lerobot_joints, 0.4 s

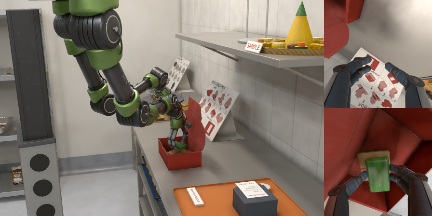R joints -44 27 61 -15 -51 -155, 536 195 930, -1 0 -100, -91 -42 1, 43, tips 0 -30 145, 12 31 146, -12 31 147. L joints 20 14 96 -24 -85 -83, 615 420 1030, 52 -11 -84, -27 92 -29, 30, tips 0 24 145, 12 -23 147, -12 -23 146. Torso joints 773. Base. Camera -153 -1305 1571, 36 89 -27, 92 -38 -3
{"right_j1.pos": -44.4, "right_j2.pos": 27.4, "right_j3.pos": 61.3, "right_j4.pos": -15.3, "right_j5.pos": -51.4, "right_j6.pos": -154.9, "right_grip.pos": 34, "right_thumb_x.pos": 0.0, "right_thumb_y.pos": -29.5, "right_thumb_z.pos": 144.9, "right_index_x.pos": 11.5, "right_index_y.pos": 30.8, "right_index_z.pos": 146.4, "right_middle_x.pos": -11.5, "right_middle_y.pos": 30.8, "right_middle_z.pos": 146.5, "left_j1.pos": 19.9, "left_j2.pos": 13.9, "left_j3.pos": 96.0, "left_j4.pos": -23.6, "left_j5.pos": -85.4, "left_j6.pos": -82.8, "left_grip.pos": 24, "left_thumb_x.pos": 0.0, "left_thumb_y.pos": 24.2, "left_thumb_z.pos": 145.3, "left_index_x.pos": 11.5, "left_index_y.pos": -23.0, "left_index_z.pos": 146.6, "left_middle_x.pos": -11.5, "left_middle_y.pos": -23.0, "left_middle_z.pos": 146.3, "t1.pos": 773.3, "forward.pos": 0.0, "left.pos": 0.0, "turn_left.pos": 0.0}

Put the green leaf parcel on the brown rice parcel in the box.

{"right_j1.pos": -44.4, "right_j2.pos": 28.4, "right_j3.pos": 55.4, "right_j4.pos": -16.6, "right_j5.pos": -46.5, "right_j6.pos": -153.1, "right_grip.pos": 23, "right_thumb_x.pos": 0.0, "right_thumb_y.pos": -19.6, "right_thumb_z.pos": 142.4, "right_index_x.pos": 11.5, "right_index_y.pos": 22.7, "right_index_z.pos": 144.6, "right_middle_x.pos": -11.5, "right_middle_y.pos": 22.7, "right_middle_z.pos": 144.6, "left_j1.pos": 19.9, "left_j2.pos": 13.9, "left_j3.pos": 96.0, "left_j4.pos": -23.6, "left_j5.pos": -85.4, "left_j6.pos": -82.8, "left_grip.pos": 24, "left_thumb_x.pos": 0.0, "left_thumb_y.pos": 23.9, "left_thumb_z.pos": 145.2, "left_index_x.pos": 11.5, "left_index_y.pos": -22.2, "left_index_z.pos": 145.9, "left_middle_x.pos": -11.5, "left_middle_y.pos": -22.9, "left_middle_z.pos": 146.3, "t1.pos": 773.4, "forward.pos": 0.0, "left.pos": 0.0, "turn_left.pos": 0.0}
